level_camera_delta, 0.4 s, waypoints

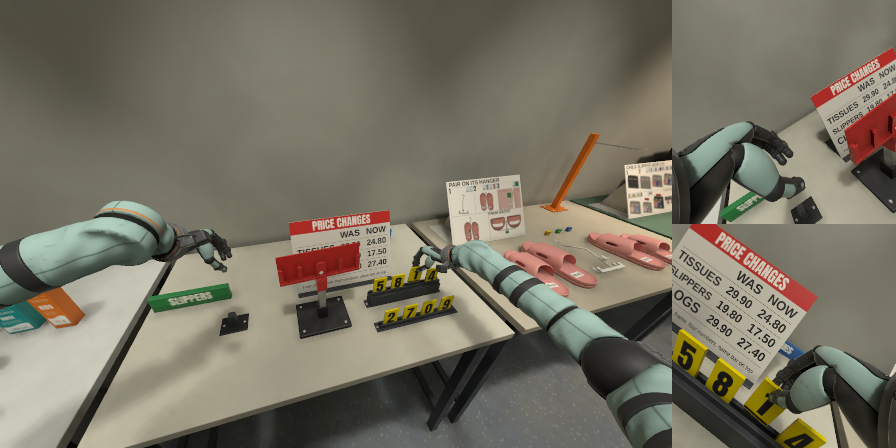R 268 501 553, -28 95 15, -24 -21 95, 0, tips 13 33 104, 20 47 105, 6 45 106. L -247 326 381, 31 94 15, 25 7 -97, 26, tips 13 -20 105, 20 -59 105, 5 -58 105. Base. Camera 628, 0 52 86, 100 0 0

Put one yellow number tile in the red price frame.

R491418496500500500499t501511496i499496498m500494497 L500500500500500500499t500500500m500500500 B500500500
